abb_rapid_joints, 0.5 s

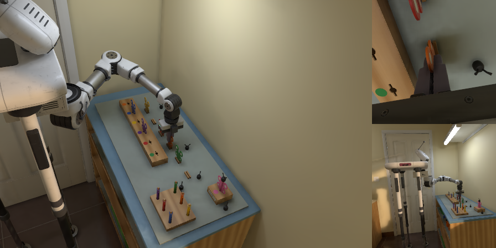R joints -49 99 98 116 85 79 24, 676 -63 64, 0 0 -100, 100 0 0, 2. Torso joints 620. Base. Camera 155 -1020 1117, 40 64 -66, 88 -46 9
MoveAbsJ [-49.1,98.8,97.6,116.1,85.5,79.3,24.1], vmax, fine, tool0;
g_MoveTo 2.1;
Set_torso [620.4];
Set_base [0.0,0.0,0.0];

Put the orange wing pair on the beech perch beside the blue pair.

MoveAbsJ [-53.2,104.8,87.8,116.4,76.0,85.2,27.2], vmax, fine, tool0;
g_MoveTo 0.1;
